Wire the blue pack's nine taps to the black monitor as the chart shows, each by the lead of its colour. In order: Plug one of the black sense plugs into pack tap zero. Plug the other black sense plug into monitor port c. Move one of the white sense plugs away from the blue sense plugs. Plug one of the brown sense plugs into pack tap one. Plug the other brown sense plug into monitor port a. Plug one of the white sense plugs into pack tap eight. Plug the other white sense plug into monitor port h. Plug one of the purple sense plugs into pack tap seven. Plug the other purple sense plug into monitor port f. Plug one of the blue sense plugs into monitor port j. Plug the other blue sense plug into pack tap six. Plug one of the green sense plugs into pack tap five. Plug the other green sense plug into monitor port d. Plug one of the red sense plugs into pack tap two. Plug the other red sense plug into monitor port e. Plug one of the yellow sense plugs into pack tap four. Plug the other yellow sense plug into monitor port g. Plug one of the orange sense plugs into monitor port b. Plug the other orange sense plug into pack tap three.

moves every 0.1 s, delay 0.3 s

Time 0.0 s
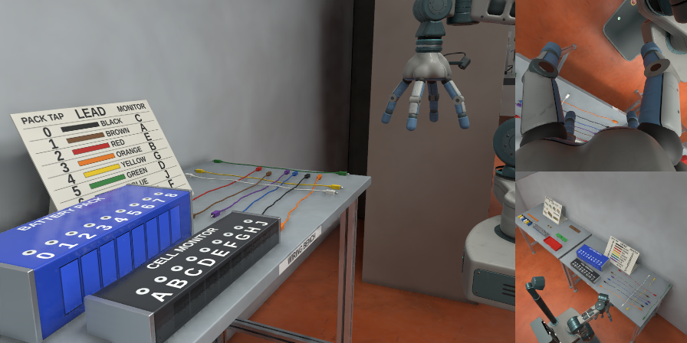C513 R600534528500600500441500419160t500407658i593500658m500593658r407500658e658478493

hold
R500497500e500497500
R500490500e500490500
R500482500e500482501
R500476500e502477504
R500473500e503475506
R501475500e502476503
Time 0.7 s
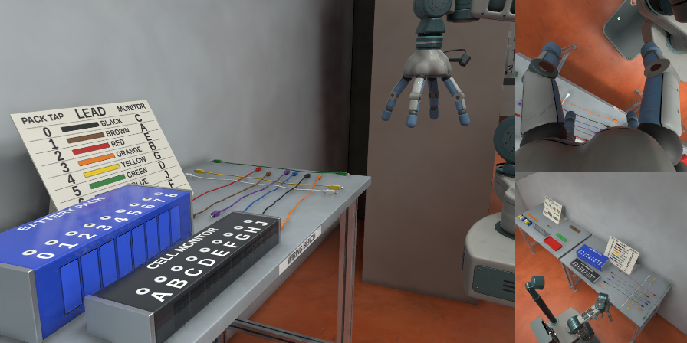C513 R600532528500600500441500419160t500407658i593500658m500593658r407500658e658476493

R500480500e498479496
R499488500e497487493
hold
hold
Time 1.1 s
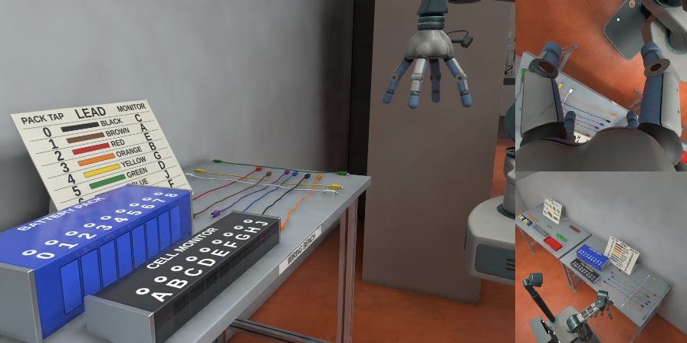C513 R600521528500600500441500419160t500407658i593500658m500593658r407500658e659466495

hold
hold
hold
B507500498
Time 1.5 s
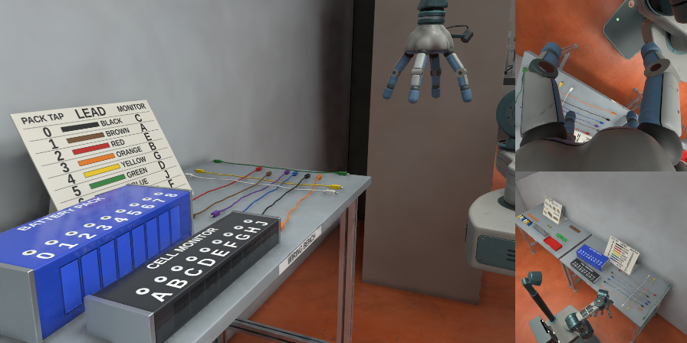C513 R600519528500600500441500419160t500407658i593500658m500593658r407500658e658463493

B521500494
B536500489
B546499486
B552499484
B553499485
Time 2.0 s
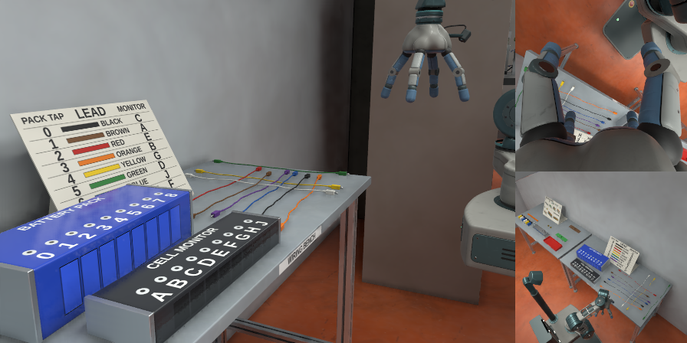C513 R598519530499600500441500419160t500407658i593500658m500593658r407500658e655463495

B549499486
B540499488
B527500493
B513500499
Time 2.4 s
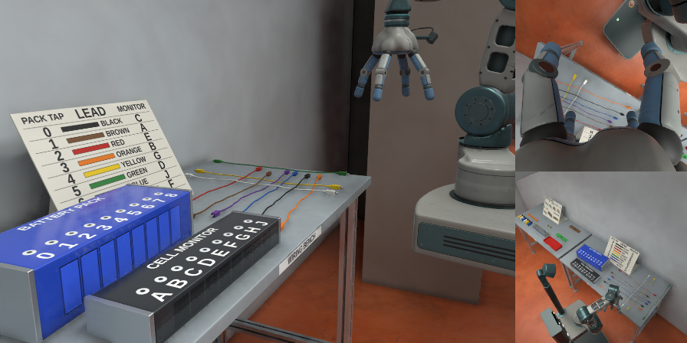C513 R583519547500600500437500422160t500407658i593500658m500593658r407500658e640463508

B510500508
B521500522
R497501501 B535501537
B546502548
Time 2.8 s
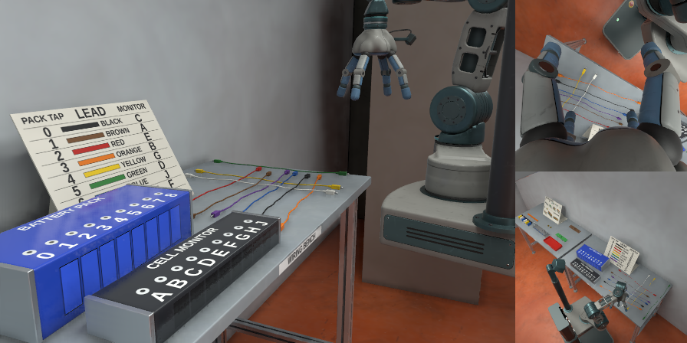C513 R575519556500600500435500424160t500407658i593500658m500593658r407500658e631463516

B550502551
B548502547
B540502540
R501499499 B527501527
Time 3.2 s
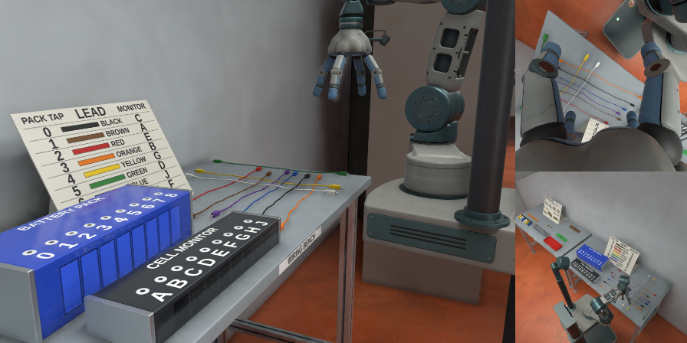C513 R556519560500600500443500418160t500407658i593500658m500593658r407500658e615463526

B511500509
hold
R503499500
hold
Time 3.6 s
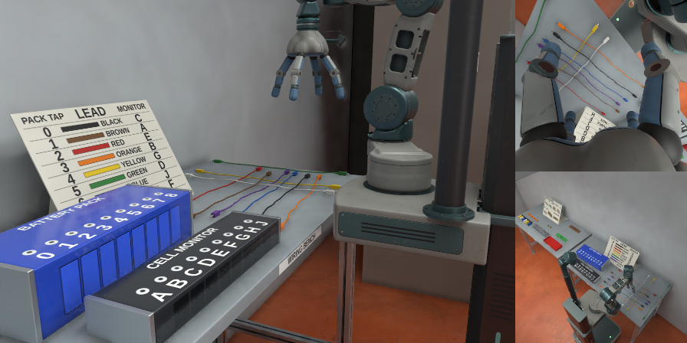C513 R531519562500600500454500411160t500407658i593500658m500593658r407500658e595463536

hold
hold
R498502497499501500500t500506500i494500500m500494500r506500500
R495506493498503499500t500512500i488500500m500488500r512500500
